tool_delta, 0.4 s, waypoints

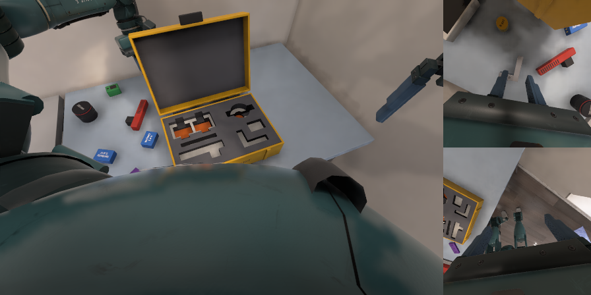R 308 223 172, 0 100 0, 91 0 -41, 110. L -227 405 533, 17 96 -21, -76 0 -65, 38. Base. Head 24 59. Camera 496, 0 86 52, 100 0 0

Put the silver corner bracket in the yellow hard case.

R500500500 L493503559500498500500
